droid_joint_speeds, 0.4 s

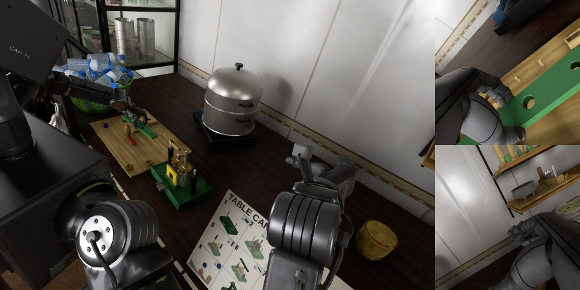R joints 136 124 -81 136 82 -67 92, 341 -440 496, 81 47 -33, 53 -84 10, 81, tips 13 -10 103, 18 89 104, 3 90 105, -11 90 102, -24 88 86. L joints 92 48 -120 74 70 -30 37, 650 337 92, 3 8 -100, -99 11 -2, 32, tips 13 -18 104, 21 -62 105, 6 -62 105, -8 -34 48, -18 -35 43. Torso joints 684. Base. Camera -58 -408 752, 74 32 -59, 49 -86 14

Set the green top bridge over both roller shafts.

[0.00, 0.00, -0.01, 0.00, 0.00, 0.00, 0.00, 0.00, 0.000, 0.000, 0.000, 0.000, 0.000, 0.000, 0.000, 0.000, 0.000, 0.000, 0.000, 0.000, 0.000, 0.000, 0.000, 0.34, 0.06, 0.08, 0.65, -0.13, -0.43, 0.31, 0.79, 0.000, 0.000, 0.000, 0.000, 0.000, 0.000, 0.000, 0.000, 0.000, 0.000, -0.002, -0.002, -0.001, -0.002, -0.004, 0.001, 0.000, 0.000, 0.000]
